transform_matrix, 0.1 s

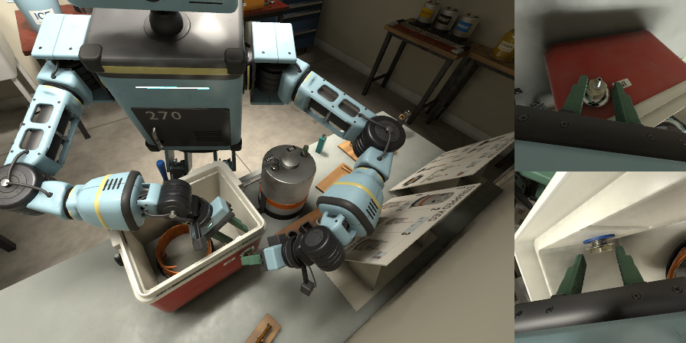R 387 148 903, 6 65 -75, 37 -72 -59, 45. L 455 187 901, -21 -67 -72, 42 -72 55, 37. Base. Camera 703 146 1542, -64 9 -76, 7 100 6
right matrix: 0.928 0.367 0.058 0.387 0.243 -0.717 0.654 0.148 0.281 -0.593 -0.755 0.903; gripper: 0.045
left matrix: 0.882 0.424 -0.205 0.455 0.191 -0.721 -0.665 0.187 -0.430 0.548 -0.718 0.901; gripper: 0.037
base: 0.000 0.000 0.000

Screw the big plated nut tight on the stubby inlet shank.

right matrix: 0.904 0.412 0.110 0.388 0.289 -0.782 0.552 0.147 0.314 -0.467 -0.827 0.903
left matrix: 0.802 0.485 -0.347 0.457 0.326 -0.844 -0.426 0.187 -0.500 0.228 -0.836 0.900
